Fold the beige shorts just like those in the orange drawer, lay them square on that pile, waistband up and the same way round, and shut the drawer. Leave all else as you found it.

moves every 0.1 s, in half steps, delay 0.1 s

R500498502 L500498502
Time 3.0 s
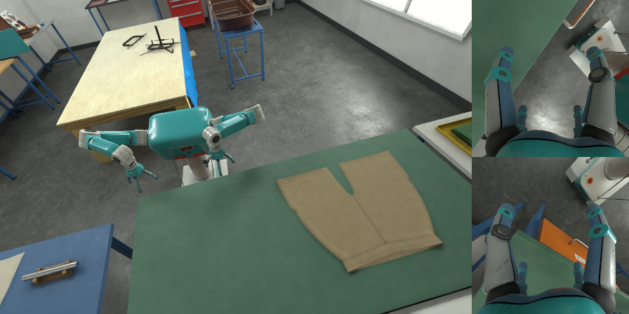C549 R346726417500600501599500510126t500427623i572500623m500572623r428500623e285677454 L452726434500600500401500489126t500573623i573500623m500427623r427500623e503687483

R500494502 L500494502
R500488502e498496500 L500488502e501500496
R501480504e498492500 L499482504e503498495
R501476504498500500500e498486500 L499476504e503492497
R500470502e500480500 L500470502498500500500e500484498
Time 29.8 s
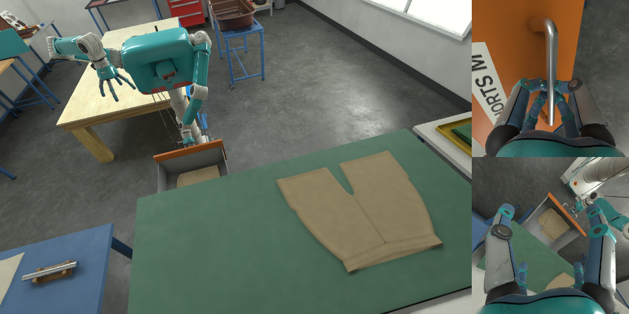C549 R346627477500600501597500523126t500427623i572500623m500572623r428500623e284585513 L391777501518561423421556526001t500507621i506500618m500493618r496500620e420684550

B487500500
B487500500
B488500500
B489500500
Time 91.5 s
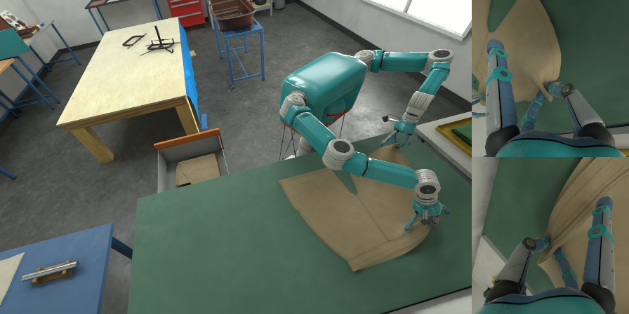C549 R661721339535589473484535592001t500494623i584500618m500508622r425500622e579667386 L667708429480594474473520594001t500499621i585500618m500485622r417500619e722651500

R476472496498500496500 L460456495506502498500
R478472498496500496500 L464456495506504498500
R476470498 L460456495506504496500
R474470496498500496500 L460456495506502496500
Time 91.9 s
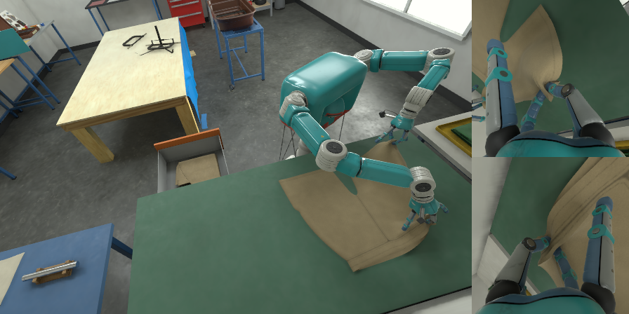C549 R657716338538588471485537592001t500494623i584500618m500508622r425500622e571664383 L659699427481596479475516595001t500499621i585500618m500485622r417500619e717645494

R476472496498500496500 L460456493506502498500
R474476496498500496500 L458460493506502498500
R474478496498500496500 L454466493
R472480497498500496500 L452470493502500498500
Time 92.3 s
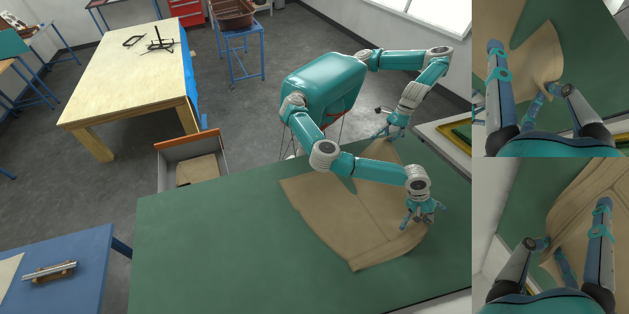C549 R651711337540586470486538591001t500494623i584500618m500508622r425500622e564662381 L650691425483597484476512596001t500499621i585500618m500485622r417500619e709640487

R472482497498500496500 L450472491
R470482495 L450472491502500498500
R470482495500500496500m500469474 L450472491
R470482495 L450472491
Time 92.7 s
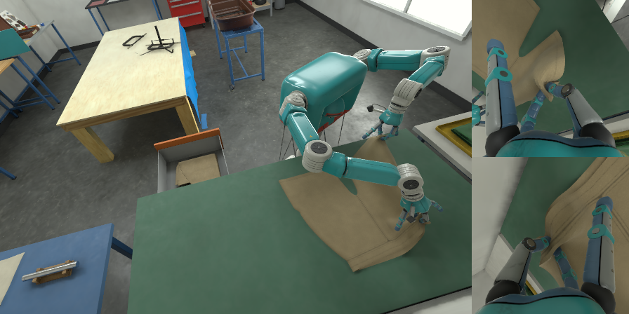C549 R645708336542585469487540591001t500494623i584500618m500508622r425500622e556660380 L640686423484598485477511597001t500499621i585500618m500485622r417500619e701636482

R470484495498498496500 L450472491
R470486495498498496500 L448476491500502502500
R466488495500500494500 L446482491500502506500e462488485
R464488495500500494500 L446486491498500508500e468494487
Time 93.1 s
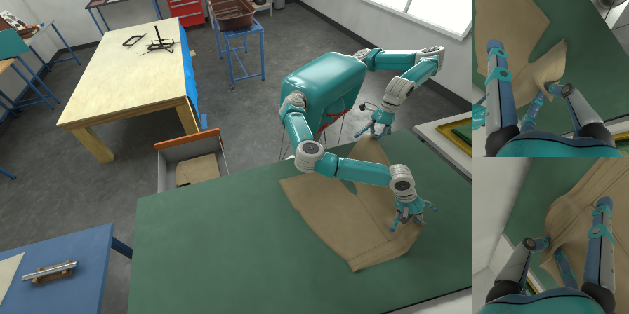C549 R639705334545583469487541590001t500494623i584500618m500508622r425500622e549659380 L629681420483597486477510597001t500499621i585500618m500485622r417500619e692634477

R464490495498498494500 L448486491496500510500e472500487
R464490493498498494500 L448486491496500510500
R466490493 L450486491498500510500
R478492496500500498500 L466490497498500506500
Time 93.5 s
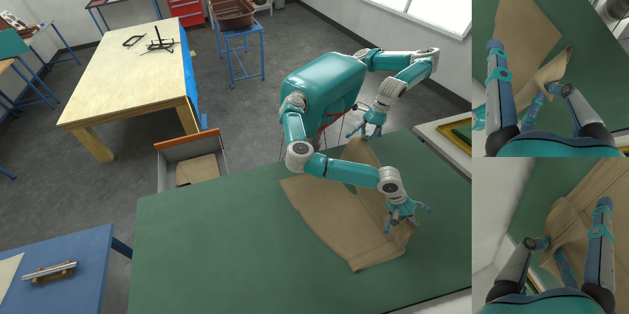C549 R632704333549581468489542590001t500494623i584500618m500508622r425500622e541659380 L618679418476596484476511597001t500499621i585500618m500485622r417500619e685633474

R492496500 L488494500
hold
hold
hold
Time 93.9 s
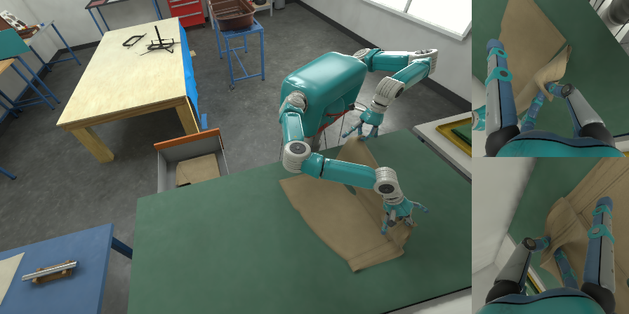C549 R630703332550581469489542590001t500494623i584500618m500508622r425500622e538658380 L615678417475595483476511596001t500499621i585500618m500485622r417500619e682633473

hold
hold
hold
hold
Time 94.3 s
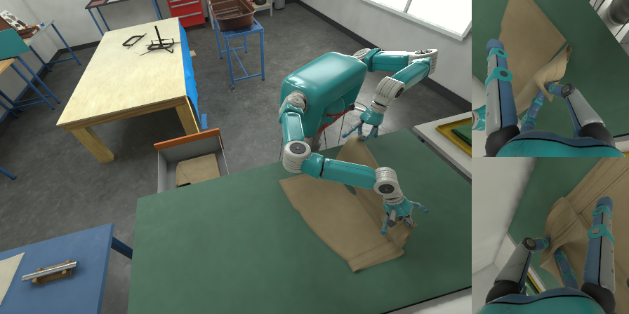C549 R630703332550581469489542590001t500494623i584500618m500508622r425500622e538658380 L615678417475595483476511596001t500499621i585500618m500485622r417500619e683633473

hold
hold
hold
hold
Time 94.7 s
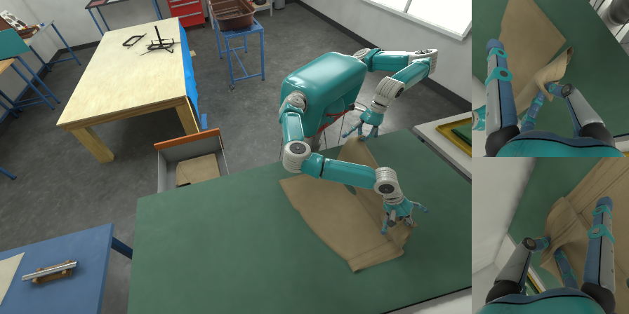C549 R630703332550581469489542590001t500494623i584500618m500508622r425500622e538658380 L615678417475595483476511596001t500499621i585500618m500485622r417500619e683633473

hold
hold
hold
hold
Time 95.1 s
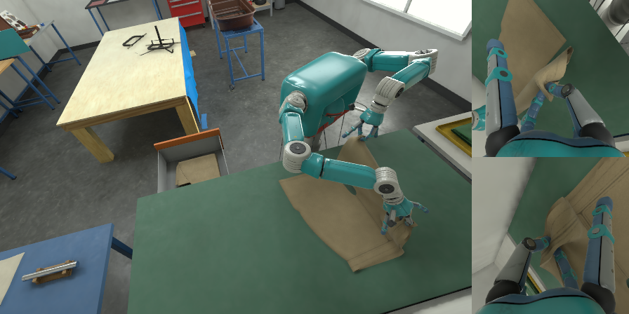C549 R630703332550581469489542590001t500494623i584500618m500508622r425500622e538658380 L615678417475595483476511596001t500499621i585500618m500485622r417500619e683633473

hold
hold
hold
hold
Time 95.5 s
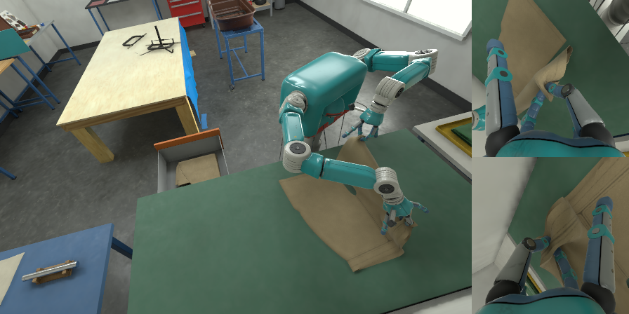C549 R630703332550581469489542590001t500494623i584500618m500508622r425500622e538658380 L615678417475595483476511596001t500499621i585500618m500485622r417500619e683633473

hold
hold
hold
hold
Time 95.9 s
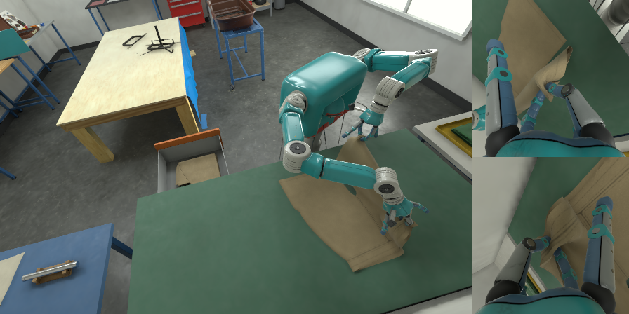C549 R630703332550581469489542590001t500494623i584500618m500508622r425500622e538658380 L615678417475595483476511596001t500499621i585500618m500485622r417500619e683633473

R500496502
R504496502 L500496502 B500500499
R504496504 L502496504 B500500497
R504498504500498500500 B501500494
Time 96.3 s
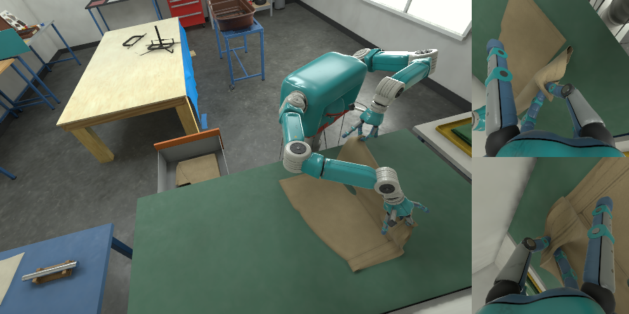C549 R631703332550581469489542590001t500494623i584500618m500508622r425500622e538658380 L615678417475595483476511596001t500499621i585500618m500485622r417500619e683633473

R504498504 L500498504 B501500490
R504496504 L500498504500498500500 B501500487
R506494506500498498500 L502496506 B501499486
R516496507500496500500 L506496506500496500500 B501499485
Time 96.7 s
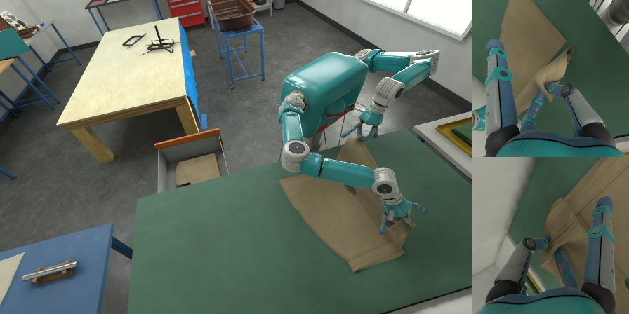C549 R628703332549581468490542590001t500494623i584500618m500508622r425500622e537659381 L614678417474595483477511597001t500499621i585500618m500485622r417500619e683633472

R526498507500496500500 L512498505 B501498484
R531496508498494500500 L514496507500494500500 B501497483
R533496508498494500500 L515496507500494500500 B501497482
R535498509500494500500 L515496507500494500500 B501496481
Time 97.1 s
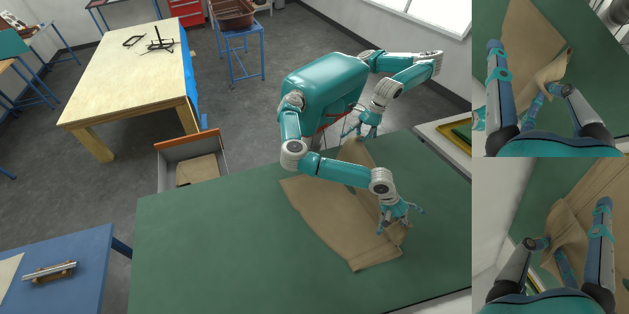C549 R626703332549581467491542590001t500494623i584500618m500508622r425500622e536659383 L613678417474595484478511597001t500499621i585500618m500485622r417500619e685633469

R539498510500492500500 L519498508500492500500 B502495479
R544496511500492500500 L519496508500492500500 B502494479
R546496510500492498500 L521496507500492500500 B501493480
R552496512500490498500 L524496509500490500500 B500492480
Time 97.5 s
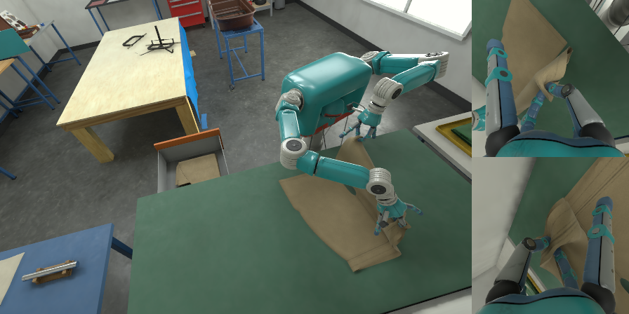C549 R625704331549581467492541591001t500494623i584500618m500508622r425500622e536660386 L613678416474595484480511597001t500499621i585500618m500485622r417500619e687632464

R549496514498492500500 L522496511500492500500 B500491478
R547496514498492500500 L522498510500492500500 B500490476
R547496511500492500500 L522498510500492500500 B500489476
R550496512500490500500 L522498507500490500500 B500488477
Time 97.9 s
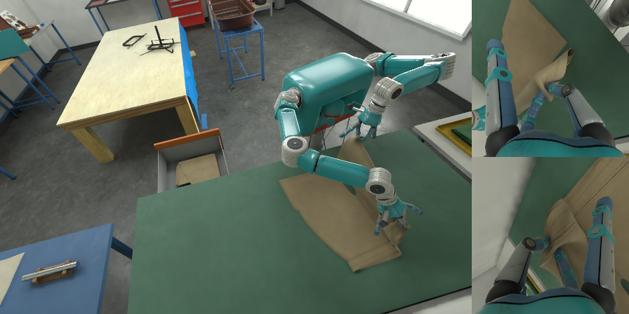C549 R624703331549581467493542591001t500494623i584500618m500508622r425500622e538661389 L613678416474595484480511597001t500499621i585500618m500485622r417500619e690631459

R552496512500490500500 L523496509500490500500 B499487477
R553496513500490500500 L523496510500490500500 B499486478
R552496515500490500500 L524496510500492500500 B499485476
R547498511500492500500 L521498508500492500500 B499484477
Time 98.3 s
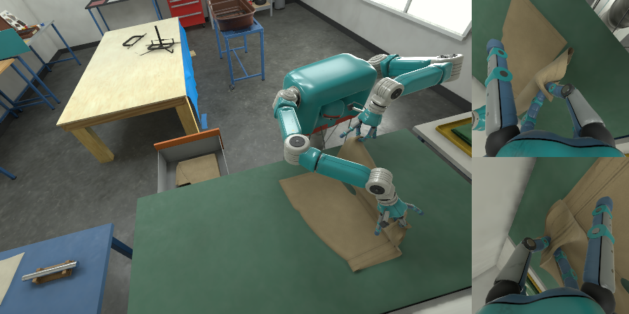C549 R624703331549581467492542591001t500494623i584500618m500508622r425500622e541662392 L613678416474595484480511597001t500499621i585500618m500485622r417500619e692630454

R550498512500492500500 L521498508500490500500 B499483478
R549496513497492499500 L521496512500490500500 B499482479
R547496513497490499500 L520496510500492500500 B499481481
R545496511500492500500 L521496509500492500500 B499480481
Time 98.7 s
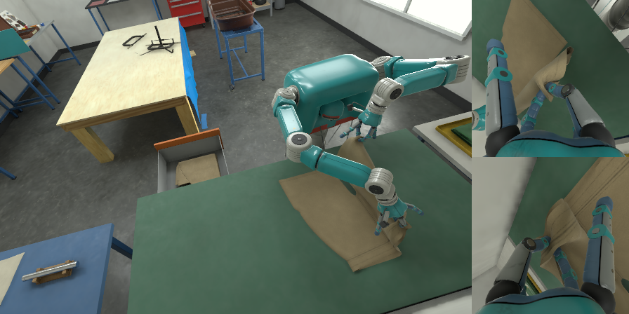C549 R625704331549581467492542590001t500494623i584500618m500508622r425500622e544663396 L613678416474595484479511597001t500499621i585500618m500485622r417500619e694629449

R540496510500492500500 L520496507500492500500 B499479482
R539496510500492500500 L518496508500494500500 B499478483
R534496510500494500500 L515496509500494500500 B499477485
R533496510500494500500 L514496507500494500500 B499476486
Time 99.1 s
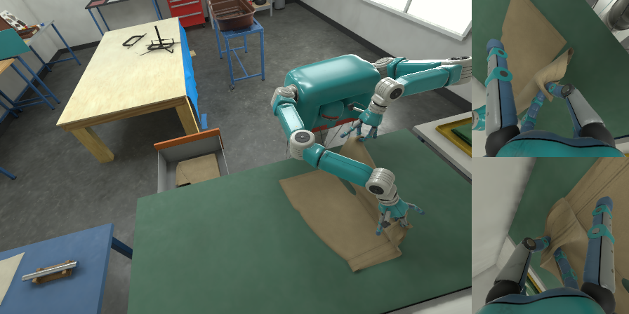C549 R626703331549581468491541591001t500494623i584500618m500508622r425500622e547663399 L613678416474595484479511597001t500499621i585500618m500485622r417500619e696629446

R530498509498494501500 L513496505500494500500 B500476488
R525498506498496501500 L511498506500496500500 B500475490
R524498504500496500500 L509498505500496500500 B499474494
R525494506500496500500 L510496506500496500500 B499474495
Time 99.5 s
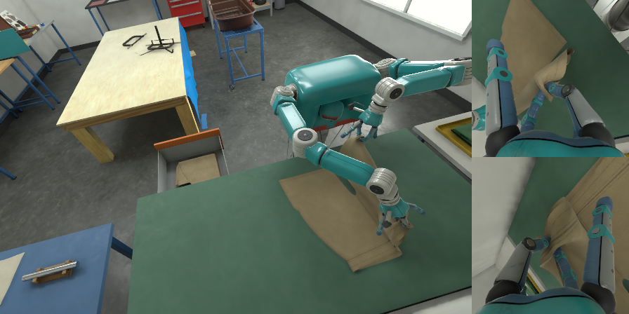C549 R627704331549581468491542590001t500494623i584500618m500508622r425500622e551663401 L614678416474595484478510597001t500499621i585500618m500485622r417500619e697628443

R517494508 L507496506
R506498504499498498500 L504496503500498500500
R504498503
R505496502 L503496501
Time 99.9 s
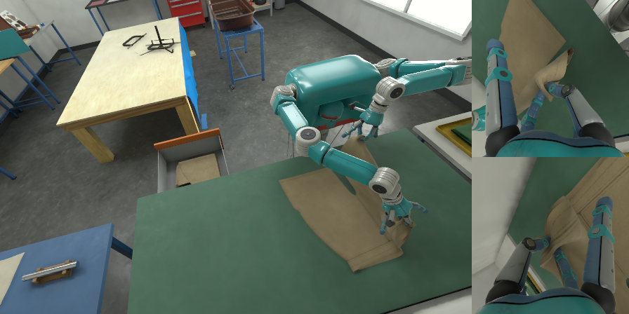C549 R629704332550581469489542590001t500494623i584500618m500508622r425500622e554663402 L615678417474595483476510597001t500499621i585500618m500485622r417500619e698628444

hold
R501496502
R502496504 L500496504
Le500492504
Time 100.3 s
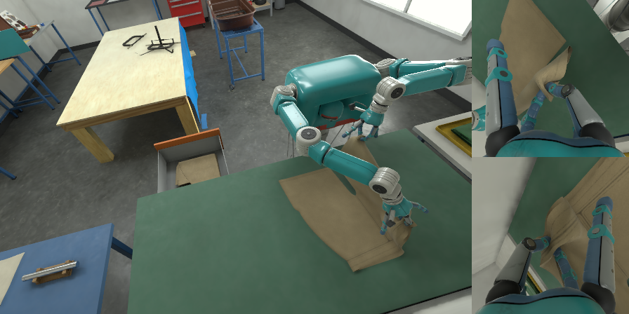C549 R630703332550581469490542590001t500494623i584500618m500508622r425500622e554663403 L615678417474595483477510597001t500500621i585500618m500485622r417500619e699628443

R503498501500498500500 L501498502500498500500
R501498502
L499496503500500500500
L499496503 B500500500
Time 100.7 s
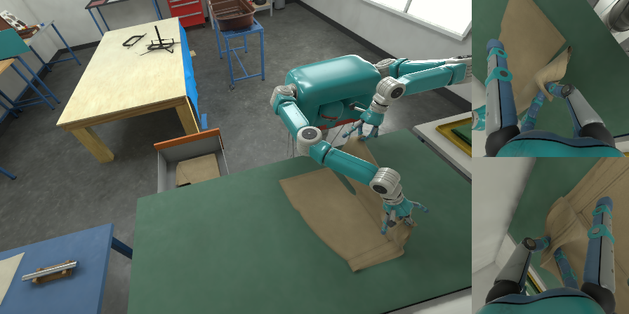C549 R630703332551581469489542590001t500494623i584500618m500508622r425500622e555663403 L615678417474595483476510596001t500500621i585500618m500485622r417500619e699627444

L499498503
hold
E507496
E529482
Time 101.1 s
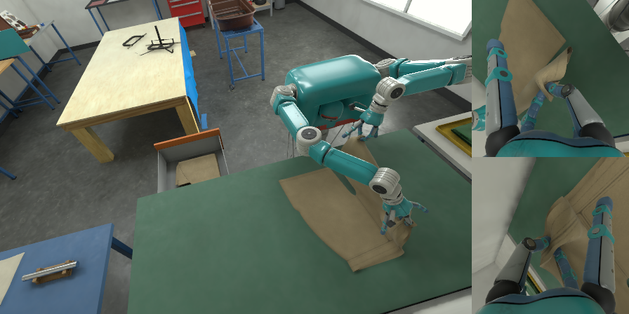C549 R630704332550581469489542590001t500494623i584500618m500508622r425500622e555663403 L615678417474595483476510597001t500500621i585500618m500485622r417500619e698627444

E558465
E579451
E581450
E561463
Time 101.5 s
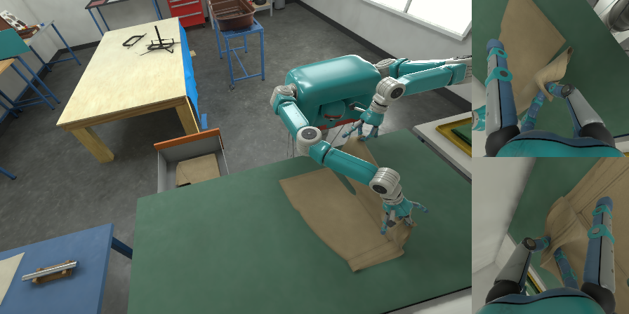C549 R630704332550581469489542590001t500494623i584500618m500508622r425500622e555663403 L615678417474595483476510597001t500500621i585500618m500485622r417500619e698627444

hold
hold
hold
hold
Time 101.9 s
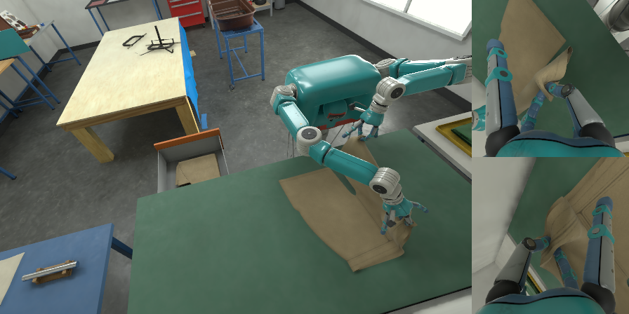C549 R630703332550581469489542590001t500494623i584500618m500508622r425500622e555663403 L615678417474595483476510597001t500500621i585500618m500485622r417500619e698627444

hold
hold
hold
hold
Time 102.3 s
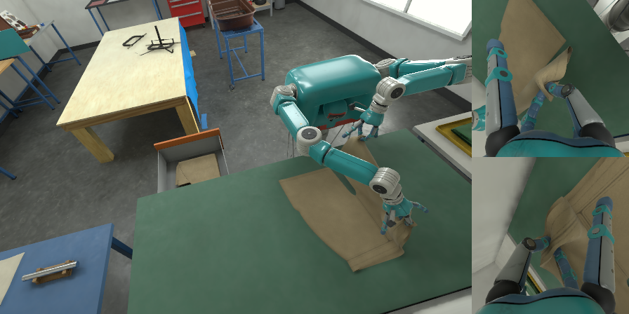C549 R630703332550581469489542590001t500494623i584500618m500508622r425500622e555663403 L615678417474595483476510597001t500500621i585500618m500485622r417500619e698627444

R486500499 L484500497500500502500
R472504495 L466504494502500504500
R462506492 L457508490
R466504492 L457508490502500504500
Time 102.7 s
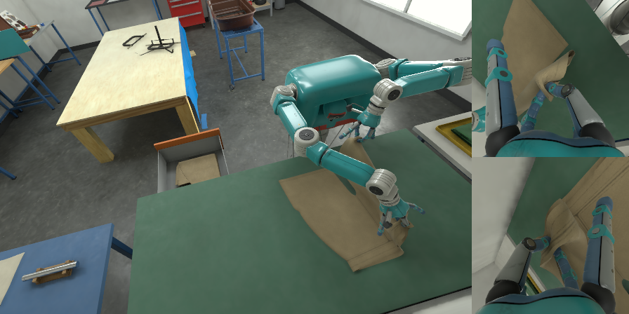C549 R626705331550581469489542590001t500494623i584500618m500508622r425500622e552664402 L610679416473595484476509597001t500500622i585500618m500485622r417500619e696628442

R468504496 L460506492
R466506496 L460506492502502504500
R462506494 L457506490502502504500
R464506494 L459508490502500506500
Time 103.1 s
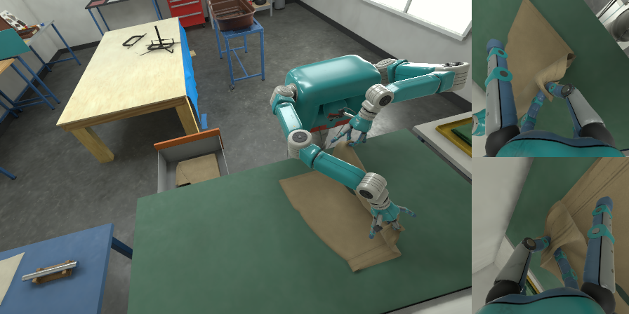C549 R619706330550581469489542590001t500494623i584500618m500508622r425500622e546665402 L602681413470595486476507597001t500500622i585500618m500485622r417500619e688630439

R468512494500500502500 L464512492500500506500
R470518496 L466520494500502506500
R468522496 L468524494500502506500
R468522496 L468524494500500506500
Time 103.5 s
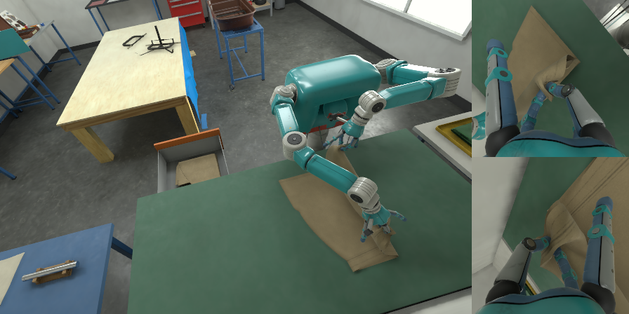C549 R612710328550581469489541590001t500494623i584500618m500508622r425500622e541667401 L594685411466593487477505597001t500500622i585500618m500486622r417500619e682634437

R470520496 L468524494500500506500
R470520496 L468524494500500506500
R472524495 L472524493500500506500
R472528495 L476524495500500506500
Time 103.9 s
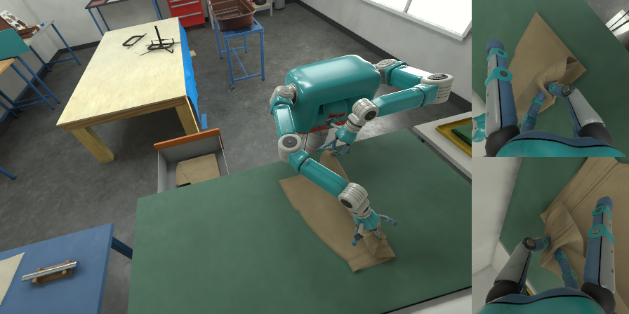C549 R605715327550581469489541590001t500494623i584500618m500508622r425500622e536670402 L587691409463592488476503597001t500500622i585500618m500486622r417500619e677639435

R474532495 L480522497500500506500
R476532495 L482520497500500506500
R476534497 L484522497500502504500
R478530499 L484520497500502504500
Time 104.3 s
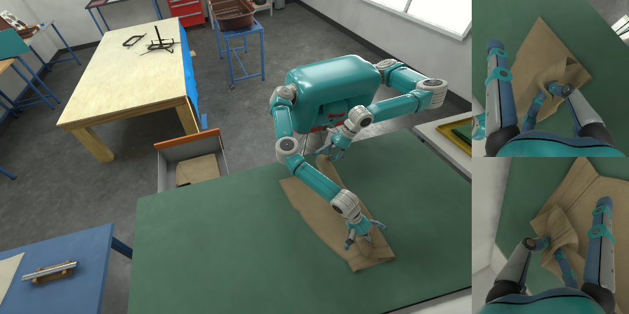C549 R600723325550581469489541590001t500494623i584500618m500508622r425500622e534674402 L583697407459590488476502597001t500500622i585500618m500486622r417500619e674643434

R486518499 L490512499
hold
hold
hold
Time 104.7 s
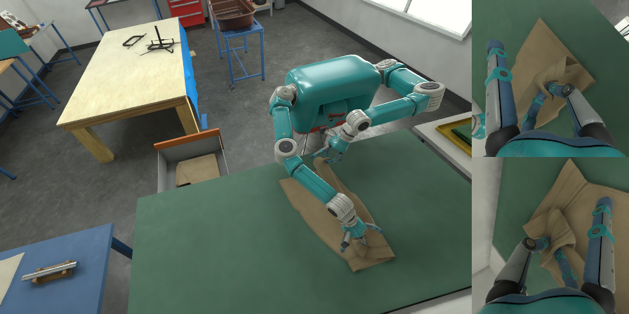C549 R598727325550581469489541590001t500494623i584500618m500508622r425500622e533677403 L581699407458590489477502597001t500500622i585500618m500486622r417500619e672646433

hold
hold
hold
hold
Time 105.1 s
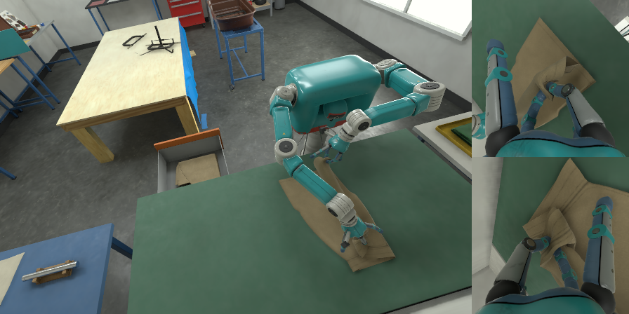C549 R598727325550581469489541590001t500494623i584500618m500508622r425500622e533677403 L581699407458590489477502597001t500500622i585500618m500486622r417500619e672646433

R498492502502504492500
R496488502503506484500
R492488502505506480500
R494486500505506480500
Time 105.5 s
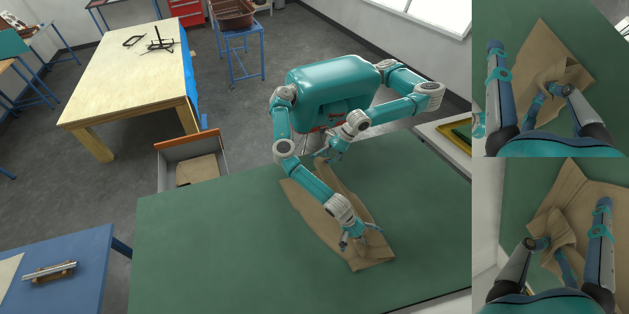C549 R597726325555578469494540591001t500494623i584500618m500508622r425500622e531677403 L581699407458590489477502597001t500500622i585500618m500486622r417500619e672646433

R496486500505506480500
R496488502505506480500
R494488502505506480500
R494486502505506480500
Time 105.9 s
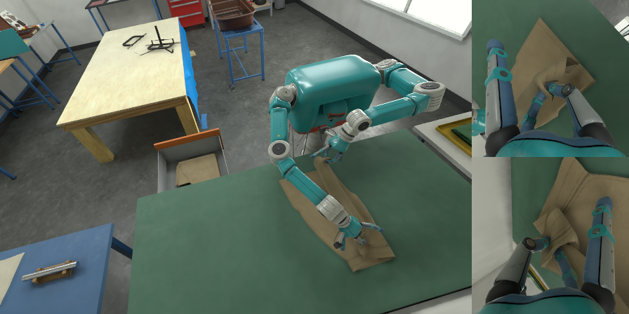C549 R597723325564570470504536593001t500494623i584500618m500508622r425500622e527680404 L581699407458590489477502597001t500500622i585500618m500486622r417500619e672646433

R496486500505506480500
R496488500505506480500
R496490500505504480500
R494492502507504480500
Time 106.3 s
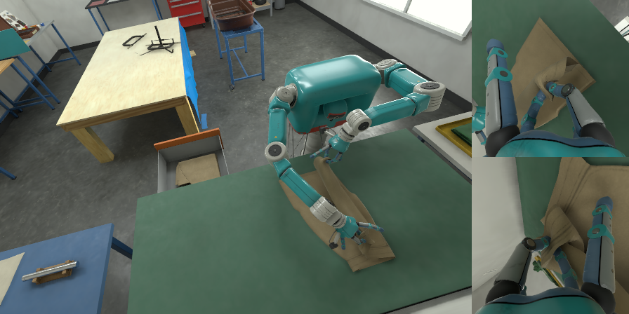C549 R596721324573561469513531594001t500494623i584500618m500508622r425500622e524683405 L581699407458590489477502597001t500500622i585500618m500486622r417500619e672646433

R496494502509502480500
R496494502509502482500
R496492500509502482500
R496492500509502480500
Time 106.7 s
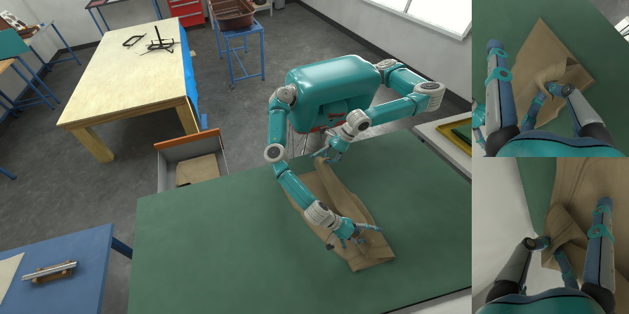C549 R595720324581552472519523596001t500494623i584500618m500508622r425500622e524687406 L581699407458590489477502597001t500500622i585500618m500486622r417500619e672646433

R496494502509502480500
R496494502509502482500
R496492500509502482500
R496494500509502480500
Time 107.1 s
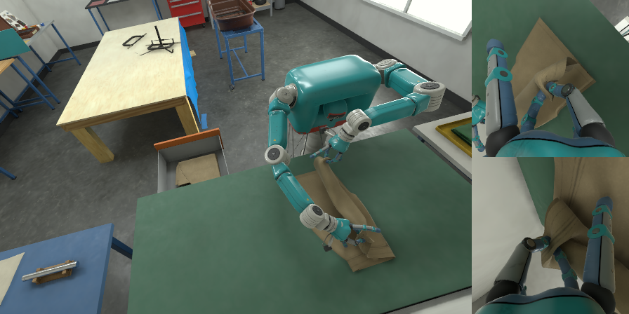C549 R595719324587542474523513597001t500494623i584500618m500508622r425500622e525689407 L581699407458590489477502597001t500500622i585500618m500486622r417500619e672646433

R496494500509502480500
R496494502507502482500
R498494502505502490500
hold
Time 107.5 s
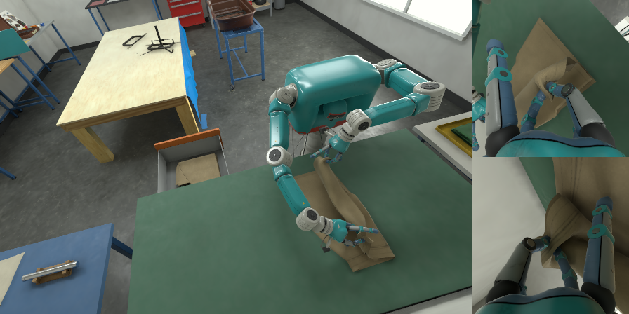C549 R594718324592531475525504597001t500493623i584500618m500507622r425500622e527692407 L581699407458590489477502597001t500500622i585500618m500486622r417500619e672646433

hold
hold
hold
hold
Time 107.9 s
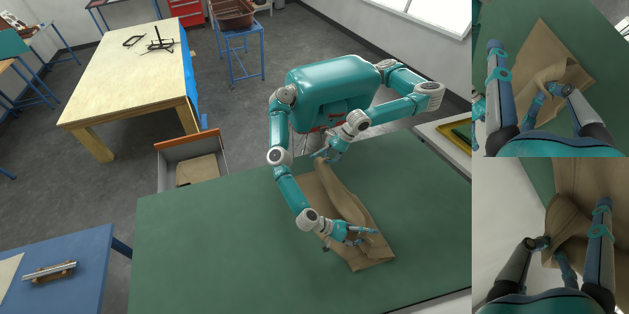C549 R594718324592531475525503597001t500493623i584500618m500507622r425500622e527692407 L581699407458590489477502597001t500500622i585500618m500486622r417500619e672646433

R498494502
hold
hold
hold
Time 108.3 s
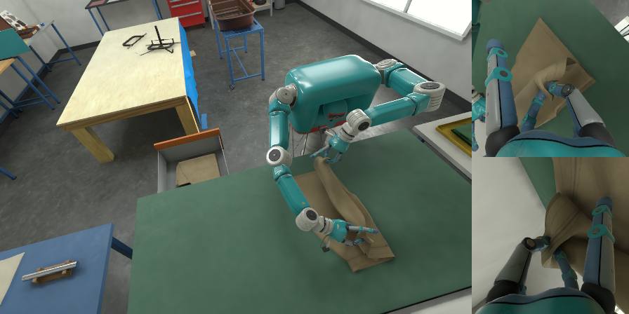C549 R594718324592531475525503597001t500493623i584500618m500507622r425500622e527692407 L581699407458590489477502597001t500500622i585500618m500486622r417500619e672646433

hold
hold
hold
hold
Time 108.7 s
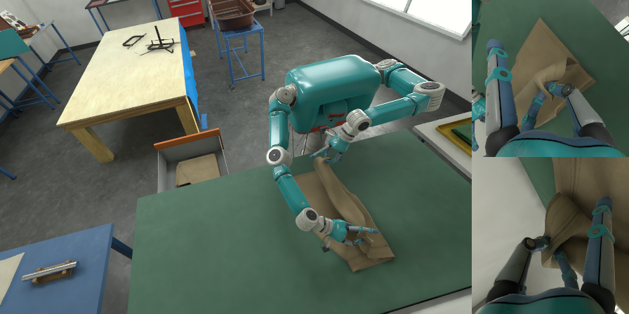C549 R594718324592531475525503597001t500493623i584500618m500507622r425500622e527692407 L581699407458590489477502597001t500500622i585500618m500486622r417500619e672646433

hold
hold
hold
hold
